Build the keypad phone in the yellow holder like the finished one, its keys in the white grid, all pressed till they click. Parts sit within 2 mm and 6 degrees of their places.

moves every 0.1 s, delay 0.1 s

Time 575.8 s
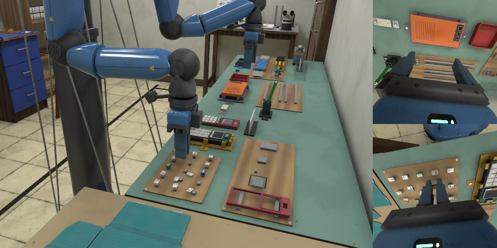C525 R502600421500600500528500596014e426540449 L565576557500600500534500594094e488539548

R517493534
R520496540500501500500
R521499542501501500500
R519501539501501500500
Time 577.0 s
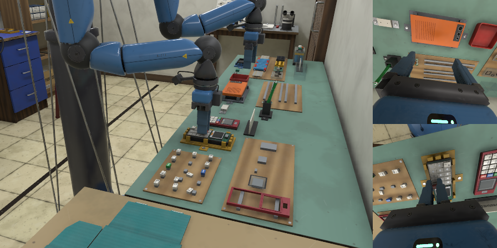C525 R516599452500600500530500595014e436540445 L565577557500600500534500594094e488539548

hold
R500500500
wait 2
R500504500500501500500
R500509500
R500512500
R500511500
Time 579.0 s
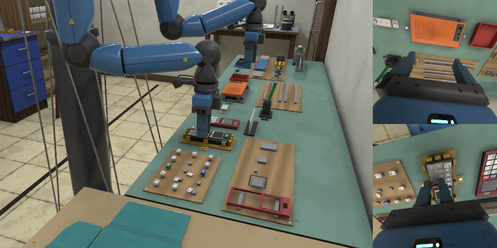C525 R516602452500600500531500595024e436540445 L565577557500600500534500594094e488539548

R500499500
hold
hold
hold
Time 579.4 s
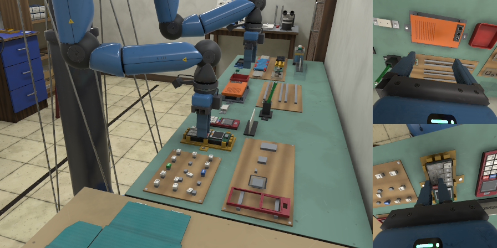C525 R516602452500600500531500595020e436540445 L565576557500600500534500594094e488539548

hold
R500493500
R499487499500500500504
R496491491
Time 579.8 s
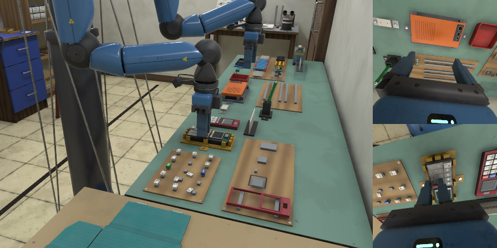C525 R516600452500600500531500595020e436540445 L565576557500600500534500594094e488539548

R491498480
R486500468
R482500458
R480500454
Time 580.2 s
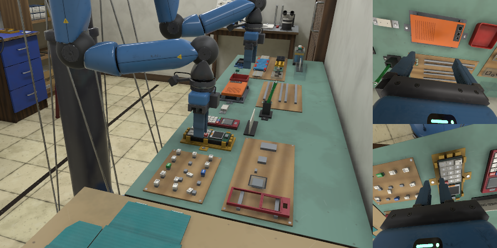C525 R513598443500600501531499595024e433540445 L565577557500600500534500594094e488539548

R479500453
R479500453
R479501453
R481502455
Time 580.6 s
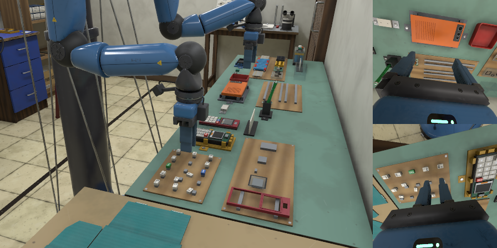C525 R504598422500600501531499595024e428540448 L565576557500600500534500594094e488539548

R483504459
R488506470
R492508482
R496506490499499500500
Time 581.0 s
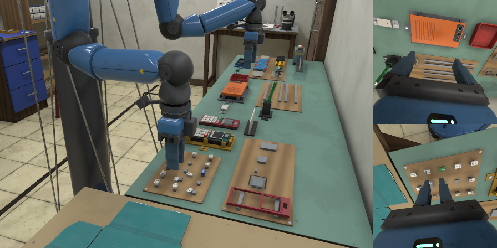C525 R497600405500600501531499595024e431540449 L565576557500600500534500594094e488539548

R498504495
hold
hold
hold
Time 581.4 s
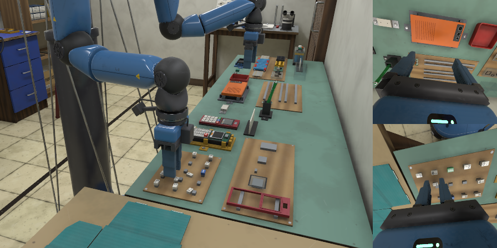C525 R496602402500600500530500595024e431540449 L565576557500600500534500594094e488539548

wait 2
R500506500
R500512500
R500511499
R500506499
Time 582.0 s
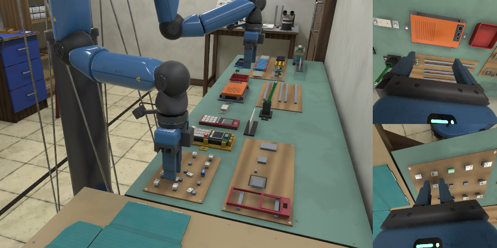C525 R496605402500600500530500595024e431540449 L565576557500600500534500594094e488539548

R500503500
hold
hold
R499500500500500500477
hold
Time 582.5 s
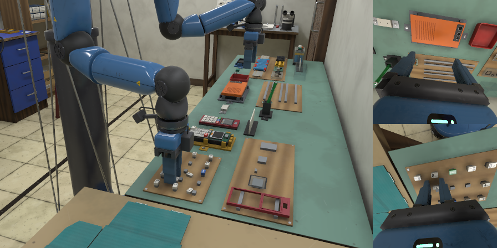C525 R496607402500600500530500595024e431540448 L565576557500600500534500594094e488539548

hold
hold
hold
hold
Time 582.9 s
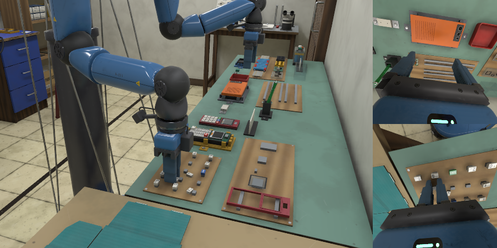C525 R496607402500600500530500595014e431540448 L565576557500600500534500594094e488539548

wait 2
R500492500
R501484502
R503483508
R505485516
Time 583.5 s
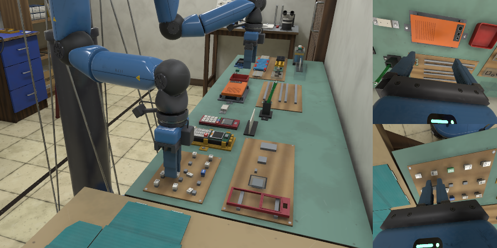C525 R496602403500600500530500595014e431540449 L565576557500600500534500594094e488539548

R510489529
R514494541
R516497548
R517499549
